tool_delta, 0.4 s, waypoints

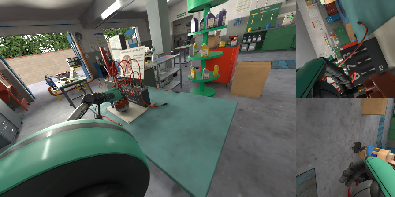R 488 93 -221, 54 70 -47, 36 31 88, 24, tips 15 28 124, 23 66 125, 7 66 125, -10 40 66, -21 39 60. L -247 275 617, -3 36 93, -100 2 -3, 8, tips 15 -34 124, 24 -56 125, 6 -58 125, -10 -43 56, -22 -42 51. Base. Head 59 22. Camera 1237, -9 47 88, 98 19 0

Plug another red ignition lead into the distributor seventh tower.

R500500500500500500501t501501500r500500500l500500500 L508500503500500500492t501482494i498508497m499509495r500500500l500500500 B500500500
